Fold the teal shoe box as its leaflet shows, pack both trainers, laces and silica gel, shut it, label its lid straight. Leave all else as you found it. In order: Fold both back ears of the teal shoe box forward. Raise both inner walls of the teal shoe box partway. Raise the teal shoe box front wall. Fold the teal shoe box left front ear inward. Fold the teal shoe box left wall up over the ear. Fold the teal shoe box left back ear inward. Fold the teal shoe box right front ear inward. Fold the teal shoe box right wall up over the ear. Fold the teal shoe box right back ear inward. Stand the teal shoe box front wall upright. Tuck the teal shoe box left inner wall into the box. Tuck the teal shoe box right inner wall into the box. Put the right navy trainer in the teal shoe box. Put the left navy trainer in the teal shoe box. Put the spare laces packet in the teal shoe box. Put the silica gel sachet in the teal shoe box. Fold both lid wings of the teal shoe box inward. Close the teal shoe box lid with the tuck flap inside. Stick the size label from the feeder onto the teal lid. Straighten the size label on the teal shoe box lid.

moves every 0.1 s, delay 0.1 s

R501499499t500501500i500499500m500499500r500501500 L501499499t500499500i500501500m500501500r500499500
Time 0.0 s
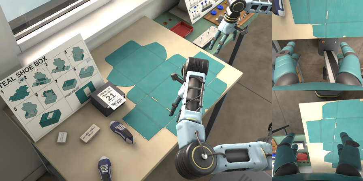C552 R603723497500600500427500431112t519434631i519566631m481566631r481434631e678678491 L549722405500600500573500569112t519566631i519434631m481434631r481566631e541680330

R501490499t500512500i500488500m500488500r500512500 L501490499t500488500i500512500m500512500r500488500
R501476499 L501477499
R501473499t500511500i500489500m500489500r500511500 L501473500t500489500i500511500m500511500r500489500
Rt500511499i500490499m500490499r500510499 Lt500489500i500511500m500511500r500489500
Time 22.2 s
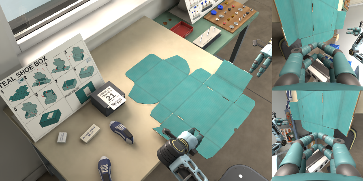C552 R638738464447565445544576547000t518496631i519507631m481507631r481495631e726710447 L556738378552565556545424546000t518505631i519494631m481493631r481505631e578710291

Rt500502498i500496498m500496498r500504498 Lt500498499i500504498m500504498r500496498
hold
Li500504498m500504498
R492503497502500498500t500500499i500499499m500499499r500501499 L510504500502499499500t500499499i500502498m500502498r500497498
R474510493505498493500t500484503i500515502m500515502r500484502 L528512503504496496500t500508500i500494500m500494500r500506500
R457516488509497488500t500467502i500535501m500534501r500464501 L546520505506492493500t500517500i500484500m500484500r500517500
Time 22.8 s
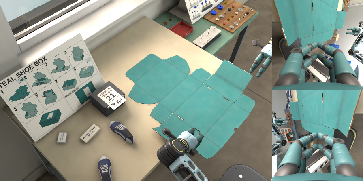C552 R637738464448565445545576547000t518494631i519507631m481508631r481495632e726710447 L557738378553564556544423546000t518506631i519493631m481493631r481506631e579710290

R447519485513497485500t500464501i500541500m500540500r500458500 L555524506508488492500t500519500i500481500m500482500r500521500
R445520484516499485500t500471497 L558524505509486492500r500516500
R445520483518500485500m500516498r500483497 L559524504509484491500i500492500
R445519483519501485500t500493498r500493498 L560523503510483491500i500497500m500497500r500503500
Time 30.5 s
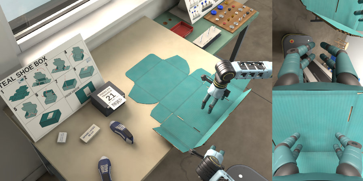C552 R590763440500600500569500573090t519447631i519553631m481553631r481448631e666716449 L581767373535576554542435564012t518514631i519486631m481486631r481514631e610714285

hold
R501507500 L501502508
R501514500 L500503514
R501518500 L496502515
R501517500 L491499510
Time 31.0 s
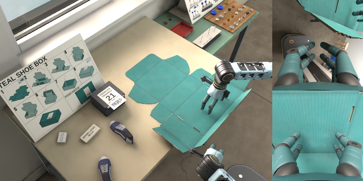C552 R590765440500600500569500573090t519447631i519553631m481553631r481448631e666716449 L581768375535576554542435564012t518514631i519486631m481486631r481514631e609716286

R501512500 L482494508500502500500
Ri500499500m500499500 L475490509500503500500
Rt500499500 L472487515500504500500
Ri500498500m500498500 L473486521500504501500
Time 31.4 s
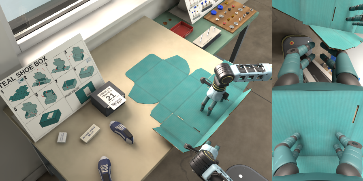C552 R590768439500600500569500573090t519448631i519554631m481554631r481448631e666716448 L576766378537576553543435563012t518514631i519486631m481486631r481514631e603718290

L479485527500505501500
Rr500499501 L484486531500505500500
Ri500497501m500497501 L487487533500505500500
L489489535500504500500t500501500
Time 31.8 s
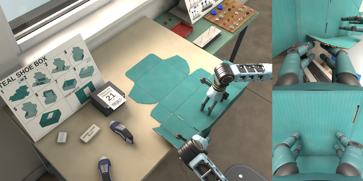C552 R590768440499600500569500573090t519448631i519554630m481554630r481448631e666716448 L568761387539576551547436560012t518514631i519486631m481486631r481514631e592721298

Rt500499500 L492491536500504500500
Ri500497501 L495493537500504500500t500502500
L499495537500506501500
Rt500499500i500496501m500497501 L503497537500507501500t501503501
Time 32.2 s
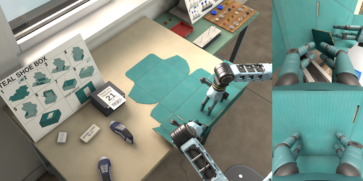C552 R590768440500600500569500573090t519447631i519554631m481554630r481448631e666716448 L564758399543576549550435558011t518513631i519486631m481486631r481514631e584723310

L510499534500509501500t501502500
Rm500496501 L517502531500510500500t500500501r500503501
Rm500496502r500499501 L525504523500510500500t500499500r500504501
L530507515500510500500
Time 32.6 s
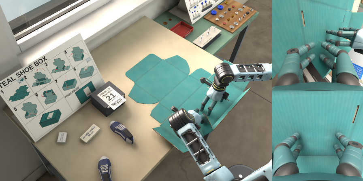C552 R590768440500600500569500573090t519447631i519554631m481554631r481447631e666716448 L566758410546577544556436553014t519516631i519486631m481486631r481512630e580724322

Ri500496502m500496502 L534509506500511500500r500504501
Rr500499500 L532511500500511500500r500503502
L524509497501508500500r500503502
Ri500495501m500496501 L514505497500505500500
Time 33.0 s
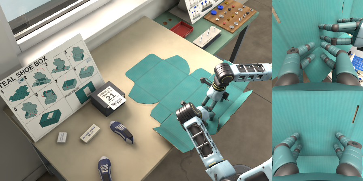C552 R590768440500600500569500573090t519447631i519553631m481553632r481447632e666716448 L578761414552577537563436544013t519515631i519486631m481486631r481515631e581725326

L506502499
Lr500499499
Lr500498499
Rt500500501m500496500
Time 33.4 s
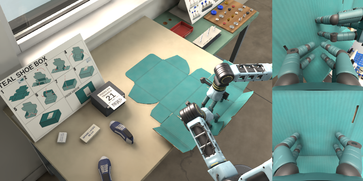C552 R590768440500600501569500573090t519447631i519553631m481553632r481447631e666716448 L582762414554577534565436541013t519515631i519486631m481486631r481516632e582725325

hold
L498498500
L488483501m500500501
Rt500502500i500495501m500494501r500504501 L477465501
Rt500506500i500490501m500489501r500510501 L470453496
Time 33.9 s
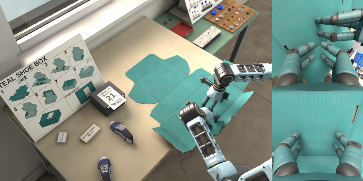C552 R590768440499600501569500573090t519447632i519553631m481553631r481447631e666716448 L581760414554577534565436541013t519515631i519486631m481486631r481515631e582725325

Rt500510500i500485501m500484501r500516501 L471450487501498498500
Rt500509501i500485501m500485501r500515501 L476454473506492493500
Rt500506501i500489501m500490501r500510501 L483462460510485488500m500500499
Rt500502501i500493501m500494501r500506501 L488482449514480484500
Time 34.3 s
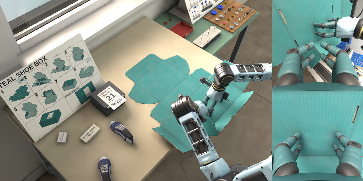C552 R590768440500600500569500573084t518450631i519551631m481550631r481449631e666716448 L571743410554575538562434542013t519515631i519486631m481486632r481515631e576722324

Rt500501500i500496501m500497501r500503501 L491501444516479484500
Rt500499500i500498501m500498501r500502501 L496520444517479485500
Rm500499501r500501501 L501533447517479487500
Ri500499500m500500501 L505544453515480488500
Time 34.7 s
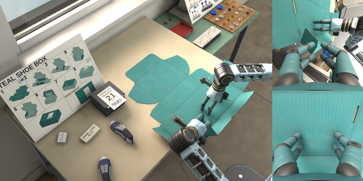C552 R590768439500600500569500573083t518451631i519550631m481550631r481450631e666716448 L567740392553555564538416540013t519515631i519486631m481486631r481515631e591723304

Rt500498500r500499500 L507551460513482489500
Ri500500501m500501500 L506556469510486491500e539499500
L504560477508489493500e522503509
Ri500501500 L501562484505493495500e505507515
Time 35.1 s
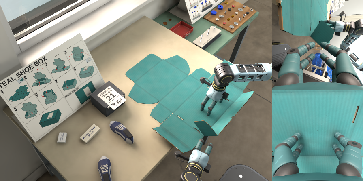C552 R590768439500600500569500573084t518450631i519550631m481550631r481450631e666716448 L569756377543535583518406530013t519515631i519486631m481486631r481515631e612722297

Rt500498500r500499500 L499560489504495497500e492508516
L498541495e490506512
Rm500502500 L499521498
hold
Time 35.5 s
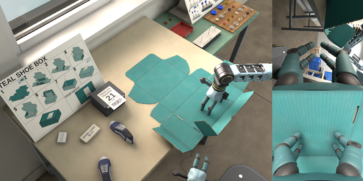C552 R590768439499600500569500573084t518450631i519550631m481550631r481450631e666716448 L569776372539526588511403524013t519515631i519486631m481486631r481515631e611725303

Rr500498500
L500500501499500500500
L499501502
L495507506
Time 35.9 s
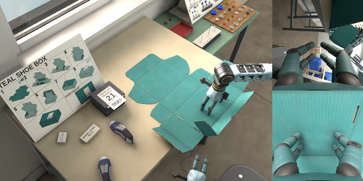C552 R590768439499600500569500573084t518450631i519550631m481550631r481450631e666716448 L569777372538527588511404525013t519515631i519486631m481486631r481515631e611725303

L490513511
L485512518
L482507522
L481501524
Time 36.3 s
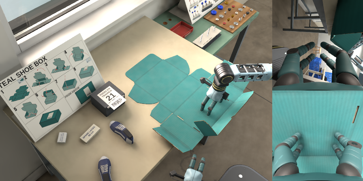C552 R590768439499600500569500573084t518450631i519550631m481550631r481450631e666716448 L566780375538527588511404524013t519515631i519486631m481486631r481515631e607726306

L483497524
L490489518499500500500
L497481512498502501500
L502472507495506503500
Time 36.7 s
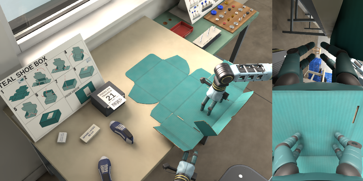C552 R590768439499600500569500573084t518450631i519551631m481550631r481450631e666716448 L560780383539527588511404525013t519515631i519486631m481486631r481515631e601727311

L504467507492511505500
L505465509490515506500t499501500
L507467511489516506500
L510470514489516507500
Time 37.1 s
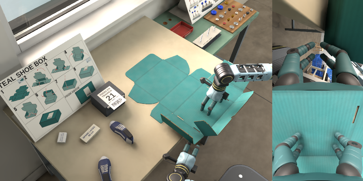C552 R590768439499600500569500573084t518450631i519551631m481550631r481450631e666716448 L561769385546536581519407531011t519513631i519486631m481486631r481515631e600726307

L512472516489515508500t500502501
L516474520489511509500
L520477522489506509500
L517485519493502506500
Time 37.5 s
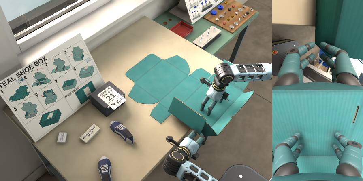C552 R590768439499600500569500573084t518450631i519551631m481550631r481450631e666716448 L565759390555552565534414539012t518514631i519486631m481486631r481515631e594725307

L511492512497501503500t501502501
Lt501503501
hold
hold
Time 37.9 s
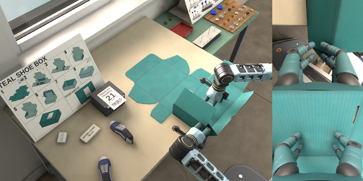C552 R590768439499600500569500573084t518450631i519551631m481550631r481450631e666716448 L569756394553559561539419544011t519513631i519486631m481486631r481515631e594725307

L486500486t500510500i500494500m500494500r500505499
L472500472t500524500i500482501m500482501r500517500
L460500461t500528498i500481500m500481500r500519500
L456500463t499524498
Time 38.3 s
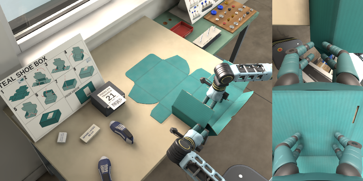C552 R590768439499600500569500573084t518450631i519550631m481550631r481450631e666716448 L565755390553559561539419544026t519522631i519480631m481480631r481520631e592724305

L451498480499498501500t499515498
L447495501497497502500t500502500m500497500
L446492518496496504500t500492501
L448490528496496504500t500489502
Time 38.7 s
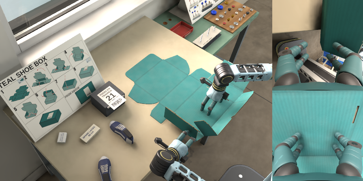C552 R590768439499600500569500573084t518450631i519550631m481550631r481450631e666716448 L549755382552559561539419545063t518546629i519466631m481466631r481534631e583721305

L451488534496496505500
L453488538495495505500
L455488541495495505500t500498500
L459490544495495504500
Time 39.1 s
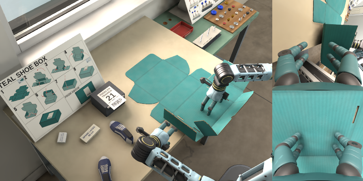C552 R590768439499600500569500573084t518450631i519551631m481550631r481450631e666716448 L533752390548563561540423549053t518536631i519466631m481466631r481534631e569717318

L467494549496495503500
L477499553496495503500
L491506557497495503500
L503510555
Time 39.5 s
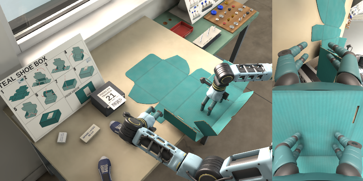C552 R590768439499600500569500573084t518450631i519551631m481550631r481450631e666716448 L518749408543568559539427556052t518534631i519466631m481466631r481534631e559709335

L507508539
L504504519499499502500
L501502505
hold
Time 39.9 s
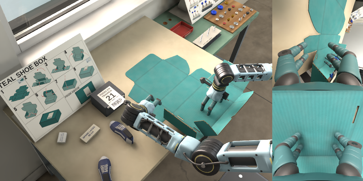C552 R590768439499600500569500573084t518450631i519550631m481550631r481450631e666716448 L519752423540570559539429559052t518534631i519466631m481466631r481534631e558706346

hold
hold
L500500501
L499500502
hold
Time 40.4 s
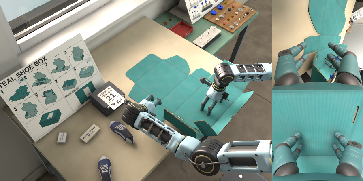C552 R590768439499600500569500573084t518450631i519550631m481550631r481450631e666716448 L519752423539571559539429559052t518534631i519466631m481466631r481534631e559706346

hold
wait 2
R503510500503500502500t500498500i500501500 L501505500
R503510500505500505500t500497500i500503500m500503500r500497500 L500511500
R504510500507500507500t500495500i500504500m500505500r500496500 L500515500
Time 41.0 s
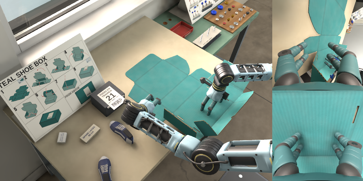C552 R590768439499600501569500573084t518450631i519550631m481550631r481450631e666716448 L518752423539571559539429559052t518534631i519466631m481466631r481534631e558705346

R503510500508500508500r500495500 L500515500
R503510500508500508500t500495500i500504500m500506501 L500514501
R503510500508500508500i500504500m500507500r500494500 L500512501
R503510501507500507500i500505500r500493500 L500511501
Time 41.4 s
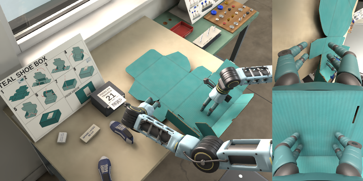C552 R590768439489599510569500573090t518446631i519552631m481550631r481450631e671718448 L518757423539570559539429559052t518534631i519466631m481466631r481534631e558705348

R503510501507500507500t500498499m500508500r500494500e512502502 L502510502
Rr500495500 L508508509
R502510502502500503500m500509500 L515505517
Rm500510499 L521503522
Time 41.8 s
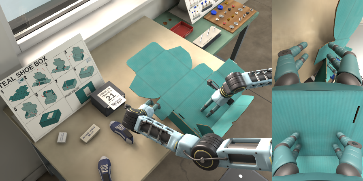C552 R591768439481597519569499573095t518445631i519556631m481551631r481444631e674719449 L519761424539570559539429559052t518534631i519466631m481466631r481534631e559704350

R502510503499500500500m500510499 L521502522
R501510504496500497500i500499500m500511499r500500499 L515501516
R501509504493500494500m500511498 L508500508
R501509504491500492500r500501500
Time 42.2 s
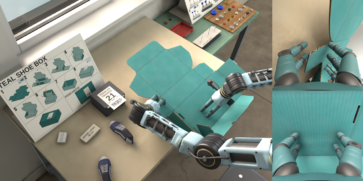C552 R590768438482597518569499572096t519445631i519557631m481553632r481442631e674719449 L526762431539571559539429559052t518534631i519466631m481466631r481534631e562707351

R501509504491499492500t500499501i500499500m500509498r500502500 L501499501
R501509504492500492500i500499500m500505499r500503501 L502498501
R501509503493500493500t500500501m500502500r500504501 L503496501
R501508502493500493500t500501501i500497501m500500501r500506502 L505494501
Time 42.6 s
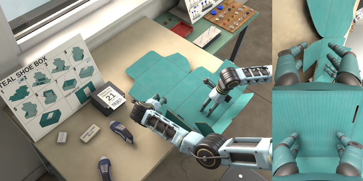C552 R590768439492599508569500572096t518443631i519556631m481561630r481441630e670718448 L526762431539571559539429559052t518534631i519466631m481465631r481534631e562707351

R501508502494500494500t500506501i500490502m500489503r500512503 L506492502499501500500m500501500
Rt500511501i500482502m500481503r500519503 L509484506498502501500
Rt500517501i500473501m500472503r500528502 L512477511497503502500
Rt500516501m500473502 L516474516497504503500
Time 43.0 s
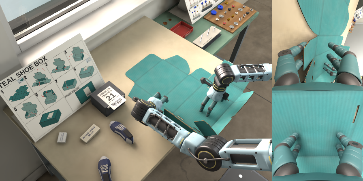C552 R590768439499600501569500572094t518445631i519555631m481559631r481444631e666716448 L528759432539571558540430559052t518534631i519466631m481465631r481534631e563709350

R503510501500500499500t500509501i500483501m500480501r500517501 L520478520497505503500m500503499
Rt500501500i500495501m500490500r500506500 L522484523497505502500
Rt500496500i500502501m500497500r500500501 L524490525496504502500
Rt500495500i500505500m500501500r500497500 L525497526496504502500m500504500
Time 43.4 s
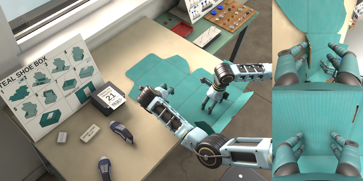C552 R590767439499600501569500572069t518456632i519541632m481545632r481457632e666716448 L534751438539575553546434559052t518534631i519466631m481464631r481534631e564708353

Rt500494500i500507500m500503500r500495500 L525504526496504503500
Rt500495500i500509500m500505500r500494500 L524511524497504503500m500504500
Rt500496500i500509500m500505500r500493500 L522517522497504503500
R503509501i500510500m500506500r500492500 L520523519497504502500
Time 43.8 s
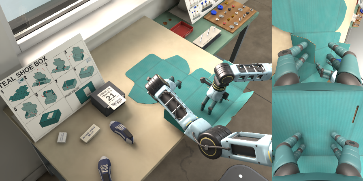C552 R590767439500600501569500572075t518450632i519542632m481546632r481457632e666716448 L543752447540579547551438560052t518534631i519466631m481466631r481534631e567706360

R503506501t500498499m500506499r500491499 L516526516497504503500
R503501501t500498499m500506499 L511521510498503502500
R502495500i500507499r500491499 L506513505499502502500m500499500
R501494499500500500500r500494500 Lm500498500
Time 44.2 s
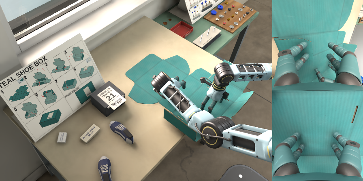C552 R590767440500600500569500572084t518447631i519547632m481550632r481453632e666716448 L548760453540581542555442560052t518534631i519466631m481468631r481534631e569703367

R501494499t500498500i500505499m500504500r500495500
Rm500503500 Li500498501
Lm500497501
Li500498501
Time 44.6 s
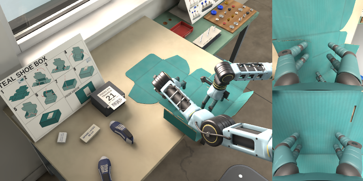C552 R590766440500600500569500572092t518445631i519553631m481554631r481446631e666716448 L549761453539582542557443559051t518534631i519467631m481468631r481534631e570703368

R502498500499500501500t500505500i500494500m500495500r500505500 L501499498t500505500i500491501m500491501r500506500
R510486500496500503500t500511500i500488500m500489500r500511500 L497486494t500517500i500477500m500476500r500517500
R520472499493499506500t500511500i500488500r500511500 L493470489t500518500i500472498m500472498r500518500
R532462498489499508500t500511500i500488500m500489500r500511500e539502515 L489457486i500479498m500474497
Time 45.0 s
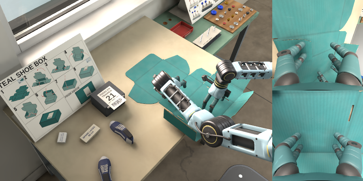C552 R592763440498600497569503572079t518452631i519547631m481548632r481452631e668716449 L548758453539582542556443559073t518544632i519455632m481456632r481543632e569703367

R542459497486500509500t500511500i500488500m500489500r500511500e548501515 L490454485500500500500i500495499m500483496
R549460495484500508500t500511500i500488500m500489500r500511500 L497459486497500502500i500503501m500499500
R552463494484500506500t500511500i500488500m500489500r500511500 L507467487494500505500i500505501m500508501
R555468491484500503500t500512500i500488500m500488500r500512500 L522485487489500511500m500510502
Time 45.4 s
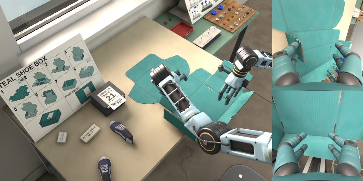C552 R606749438487597481567523570052t518465631i519534631m481536632r481464631e684717454 L545744448537583541557445561092t518553631i519444631m481438629r481552631e566705362

R557476488483500501500t500512500i500488500m500488500r500512500 L535501487486500515500m500507501e506511492
R559489485483501500500t500513500i500488500m500487500r500513500 L542515484484501517500
R559504484483502501500t500511500i500489500m500487500r500513500 L542521482484501517500i500501500
R554522486485503503500t500506500i500495500m500493500r500506500 L540524479484500515500
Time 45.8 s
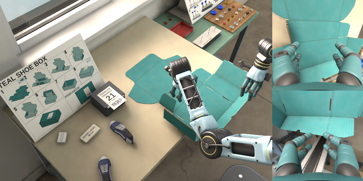C552 R626741434483591463567538564024t518480632i519520631m481522632r481478632e705716454 L557744443521594526565467568090t518553631i519447631m481446631r481553631e568709358

R547537489488505505500t500503500i500496500m500494500r500506500 L538526478485500513500
R537548496492507510500t500505498i500493498m500493497r500507497 L535527477487500510500
R529555504497510514500t500501500i500498500m500498500r500503500 L533529475489500508500
R521558513502513519500r500501500 L531530474491500506500
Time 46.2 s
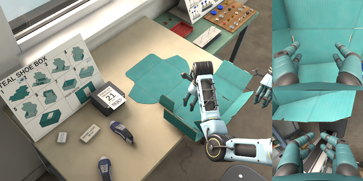C552 R641754431472583452567553553010t518487631i519513631m481514631r481486631e729709445 L569754435506599509569490572090t518553631i519447631m481447631r481553631e573714356

R516556517505514520500m500501501 L528529474492500505500
R511539514506511515500 L518520481
L509510490
R501505502
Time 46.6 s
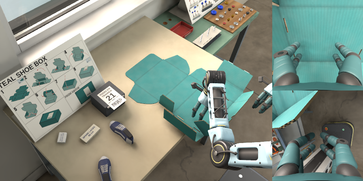C552 R646771437449576460561564545012t518486631i519514631m481514631r481486631e740705431 L578763428500600500569500572090t518553631i519447631m481447631r481553631e578718352

L500501499500500500500
hold
hold
hold
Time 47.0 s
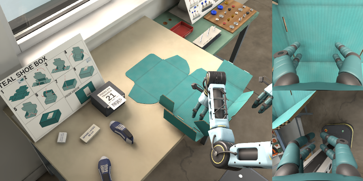C552 R646772437448577462561564546012t518486631i519514631m481514631r481486631e741704430 L578763428500600500569500572090t518553631i519447631m481447631r481553631e578719352

hold
L499500498
R499499498 L499499497
hold
L500499497
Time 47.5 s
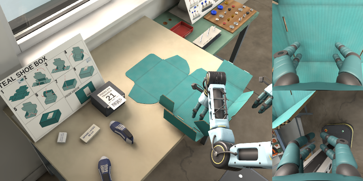C552 R646772437448577462561564546012t518486631i519514631m481514631r481486631e741704430 L578763427500600500569500572090t518553631i519447631m481447631r481553631e578719351

R500500498
hold
hold
R492501501 L501507500
R485503503 L501514500
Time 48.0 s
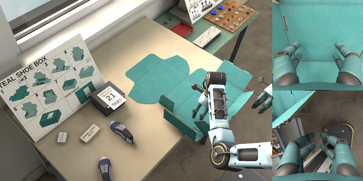C552 R646772437448577462561564546012t518486631i519514631m481514631r481486631e741705430 L578763427500600500569500572090t518553631i519447631m481447631r481553631e578719351

R485502507 L501519500
R490498511 L500518499
R495491518500499500500
R496487523500498500500 L500509498
